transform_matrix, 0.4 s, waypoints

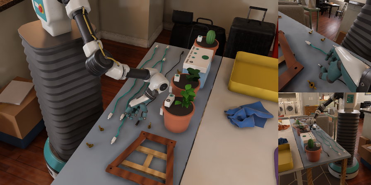R 63 -544 826, -28 -31 -91, -74 67 0, 14, tips 17 27 106, 17 68 107, 6 43 74, -10 40 66, -22 39 60. Base. Camera -563 -1358 1844, 48 61 -63, 80 -61 2
matrix: -0.610 -0.740 -0.284 0.063 -0.670 0.673 -0.314 -0.544 0.424 -0.002 -0.906 0.826; gripper: 0.014; thumb: 0.017 0.027 0.106; index: 0.017 0.068 0.107; middle: 0.006 0.043 0.074; ring: -0.010 0.040 0.066; little: -0.022 0.039 0.060
base: 0.000 0.000 0.000

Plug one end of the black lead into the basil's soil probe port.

matrix: -0.609 -0.740 -0.285 0.061 -0.671 0.673 -0.312 -0.544 0.422 0.001 -0.906 0.792; gripper: 0.013; index: 0.018 0.068 0.107; middle: 0.006 0.044 0.075; little: -0.021 0.039 0.060
